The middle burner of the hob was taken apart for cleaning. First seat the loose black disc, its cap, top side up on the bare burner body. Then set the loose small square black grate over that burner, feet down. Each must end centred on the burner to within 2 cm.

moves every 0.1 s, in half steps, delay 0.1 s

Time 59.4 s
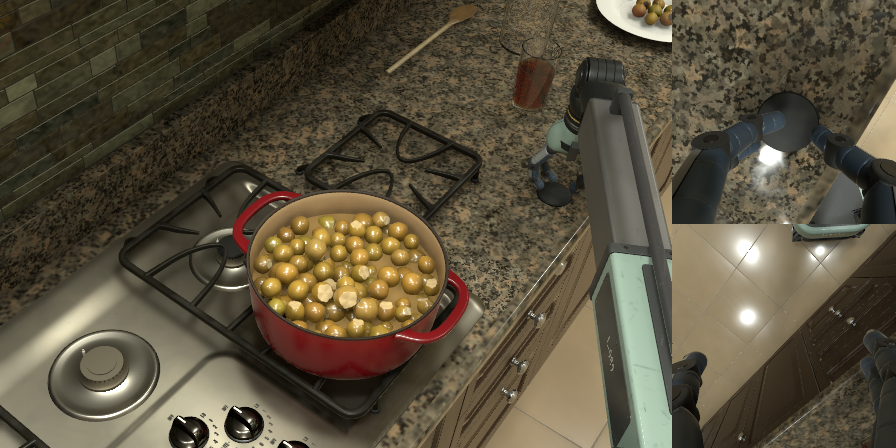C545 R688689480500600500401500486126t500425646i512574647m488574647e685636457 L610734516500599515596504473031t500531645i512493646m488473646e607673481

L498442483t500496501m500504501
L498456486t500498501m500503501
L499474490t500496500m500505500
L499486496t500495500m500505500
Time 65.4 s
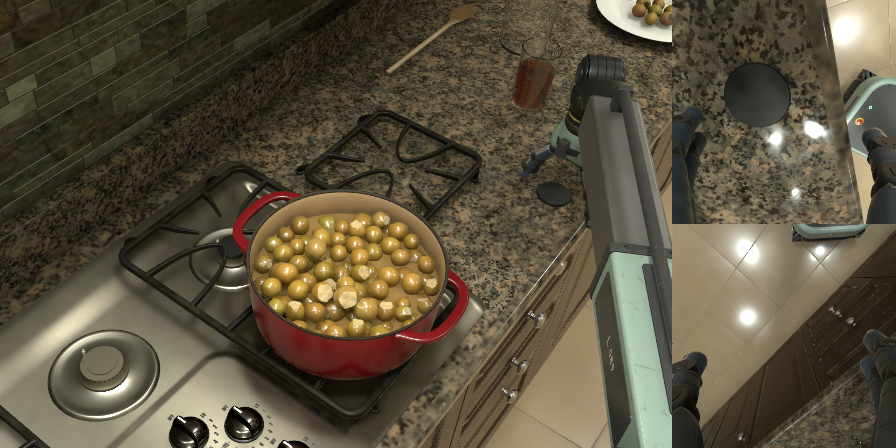C545 R688689480500600500401500486126t500425646i512574647m488574647e685636457 L610736508500600501553501415126t500576645i512426646m488426647e607675482

L499496499500534500500
L499496499500534500500
L500496500500532500500
L500498500500532500500
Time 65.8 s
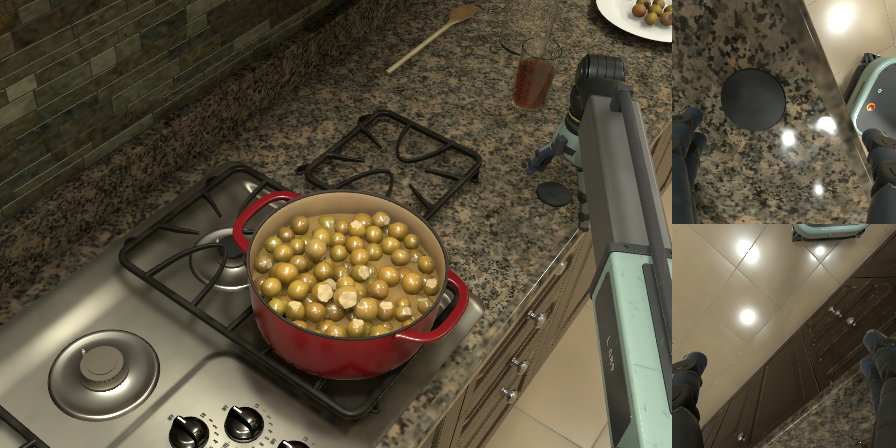C545 R688689480500600500401500486126t500425646i512574647m488574647e685636457 L610736508500600501535501406126t500576645i512426646m488426647e607675482

L500498500500532500500
L500498500500534500500
L500496500500534500500
L501496499500534500500
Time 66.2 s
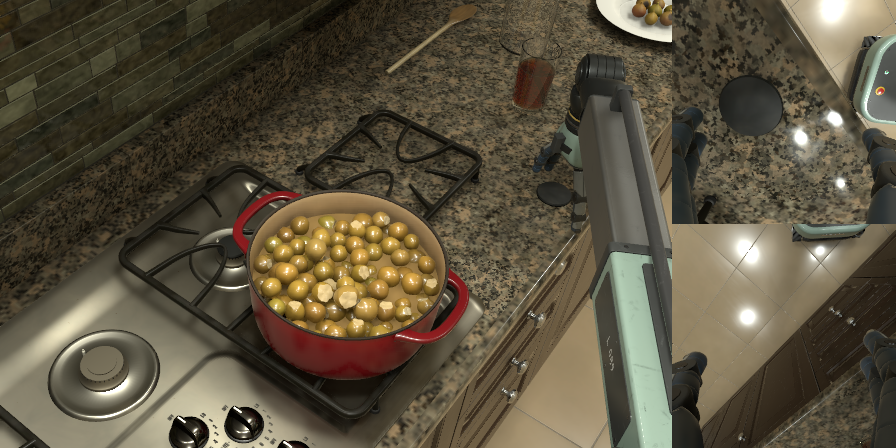C545 R688689480500600500401500486126t500425646i512574647m488574647e685636457 L610736508500600501515501401126t500576645i512426646m488426647e607675482

L500496497500534500500
L500498497500532500500
L499500499500532500500
L500510500500526500500
